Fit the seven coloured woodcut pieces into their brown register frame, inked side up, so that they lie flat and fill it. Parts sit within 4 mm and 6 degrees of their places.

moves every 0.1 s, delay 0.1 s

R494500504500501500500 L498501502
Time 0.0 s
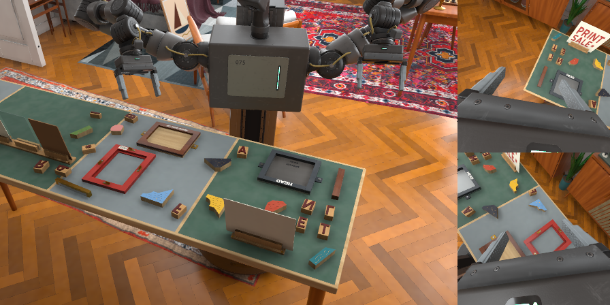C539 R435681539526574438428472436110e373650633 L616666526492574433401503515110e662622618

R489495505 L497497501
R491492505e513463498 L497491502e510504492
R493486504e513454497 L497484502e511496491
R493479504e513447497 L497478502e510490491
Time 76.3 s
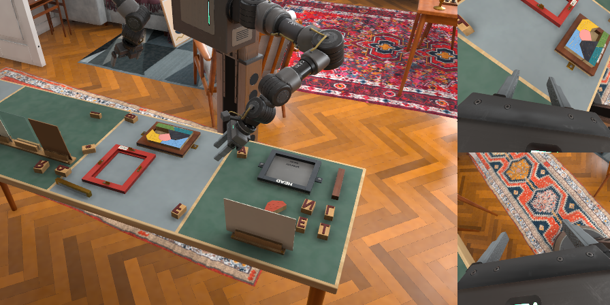C539 R385724690464582545578500563110e373622673 L494727525435576498495498600057e583653566

L539503459500487498500
L540504459500487498500
L541505459500487498500
L540504460500487498500
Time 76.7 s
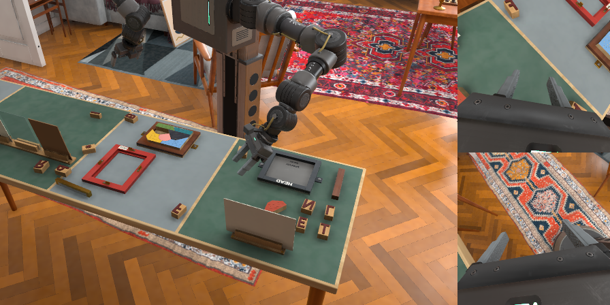C539 R385724690464582545578500563110e373622673 L511728507439578486475498597057e585653568

L540503460500487498500
L538504463500487497500
L535503465499488498500
L528503471499491498500
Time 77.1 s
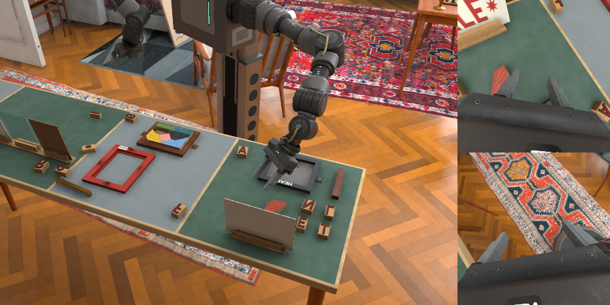C539 R385724690464582545578500563110e373622673 L529729490445580475457499590057e582653566

L522503478500493498500
L514502485500495499500e493497496
L508501491500497500500e496496497
L504500496
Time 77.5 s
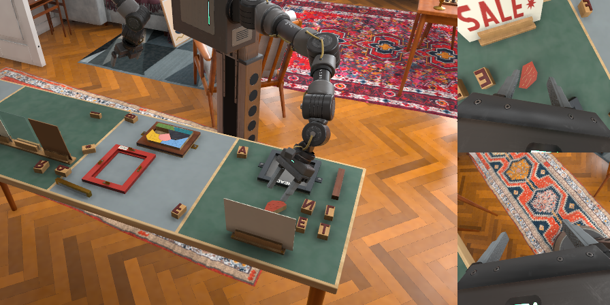C539 R385724690464582545578500563110e373622673 L539730480450581469448499585057e578654563

L502502499500499499500
hold
hold
hold
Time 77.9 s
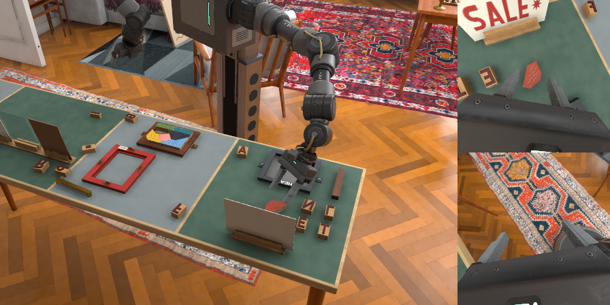C539 R385724690464582545578500563110e373622673 L540730479451581469446500584057e577653562

L497505498
L494510496
L491516494499499500500
L490519494
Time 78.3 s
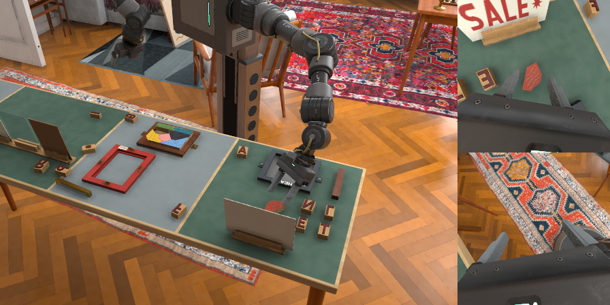C539 R385724690464582545578500563110e373622673 L538732477451581468446500584057e576654561

L494517496
L498512499
hold
L500502500
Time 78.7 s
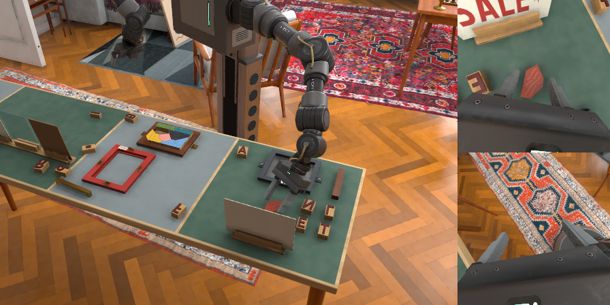C539 R385724690464582545578500563110e373622673 L536738476451581468445500584057e572657560

hold
L500502500500500500477
hold
L500501500
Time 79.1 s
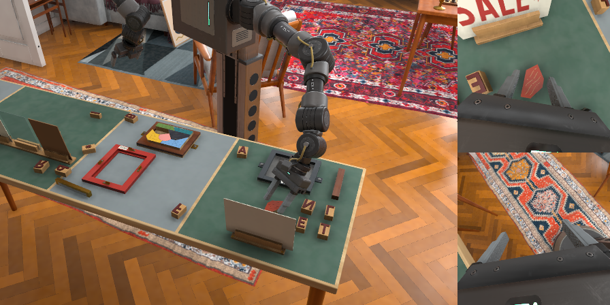C539 R385724690464582545578500563110e373622673 L536738476451581468445500584050e572657559

hold
hold
hold
L500498500500500500494
L500491500
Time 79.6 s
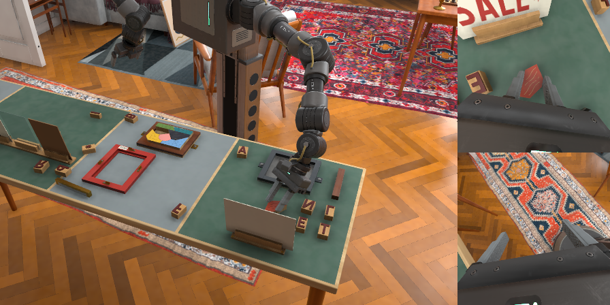C539 R385724690464582545578500563110e373622673 L536738476451581468445500584038e572657560

L497482503500498500500
L492473507500495500500
L485475514500491500500
L477486522501485500500
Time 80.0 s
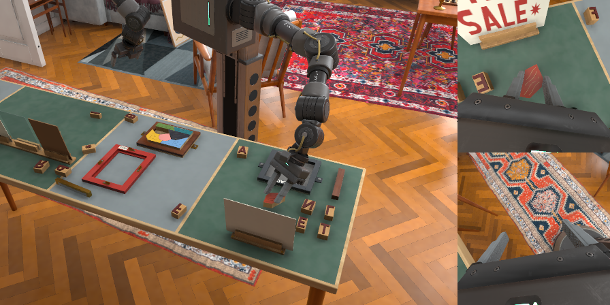C539 R385724690464582545578500563110e373622673 L534729478453581465441501581038e576654562

L472496526501482500500
L470500526500482500500
L469501526500482500500
L470501527500481500500
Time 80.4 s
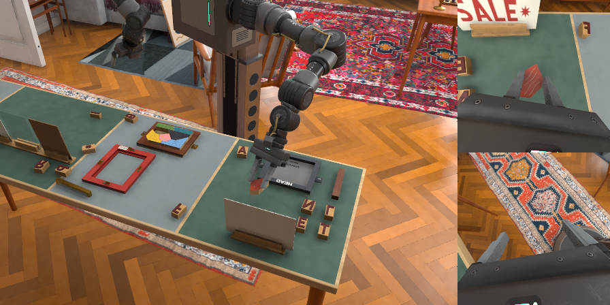C539 R385724690464582545578500563110e373622673 L522727489463581454422500563038e584653567

L471501528500481500500
L471501528500481500500
L472501526500482500500
L474501524500483500500e470491480
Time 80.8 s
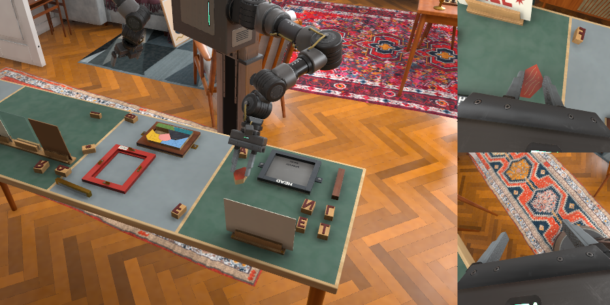C539 R385724690464582545578500563110e373622673 L509727501478581445408500538038e580653564

L479501520500486500500e469489483
L484501515500490500500
L490502511501492500500
L492501508501494500500
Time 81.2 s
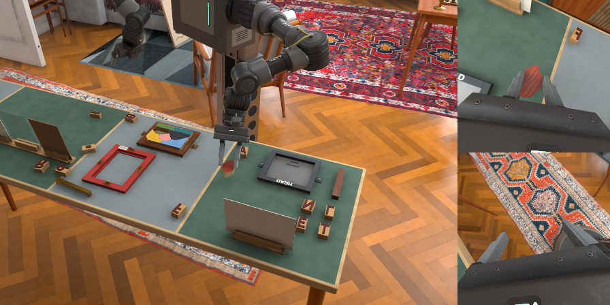C539 R385724690464582545578500563110e373622673 L501727509488581442402500521038e569650557

L491501509500493500500
L485501515500490500500
L478502521500487500500e450487484
L473502526501484500500e432480483
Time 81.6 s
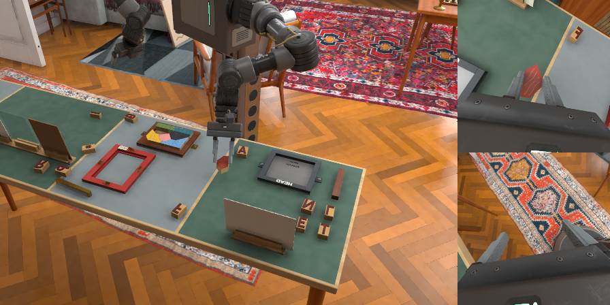C539 R385723690464582545578500563110e373622673 L496727514495581441400499508038e558648553

L471501528501481499500e418473488
L471501529500480499500e413472495
L474500527500482499500e419473504
L478500525500484499500e433476509
